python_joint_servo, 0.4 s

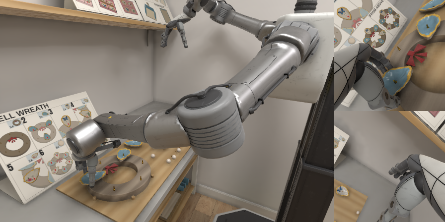R joints 103 42 -64 101 -106 95 -101, 563 16 1311, 0 0 -100, 100 0 0, 104, tips 9 -10 133, 25 112 135, 7 113 135, -11 113 131. L joints 18 69 -34 85 86 -39 -25, 595 548 877, 0 1 -100, -88 47 1, 60, tips 12 -11 134, 26 -88 136, 7 -88 136, -12 -47 60. Torso joints 845. Base. Camera 101 905 1336, 45 -82 -35, -87 -49 3
right.servo_j([1.794, 0.734, -1.124, 1.765, -1.847, 1.651, -1.757])
right.gripper.move(0.104)
right.move_thumb(0.009, -0.010, 0.133)
right.move_index(0.025, 0.112, 0.135)
right.move_middle(0.007, 0.113, 0.135)
right.move_ring(-0.011, 0.113, 0.131)
left.servo_j([0.323, 1.204, -0.588, 1.482, 1.504, -0.688, -0.432])
left.gripper.move(0.060)
left.move_thumb(0.012, -0.011, 0.134)
left.move_index(0.026, -0.088, 0.136)
left.move_middle(0.007, -0.088, 0.136)
left.move_ring(-0.012, -0.047, 0.060)
torso.move(0.845)
base.move(0.000, 0.000, 0.000)

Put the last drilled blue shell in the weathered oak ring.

left.gripper.move(0.074)
left.move_thumb(0.011, -0.005, 0.134)
left.move_index(0.026, -0.095, 0.136)
left.move_middle(0.007, -0.095, 0.136)
left.move_ring(-0.011, -0.044, 0.066)
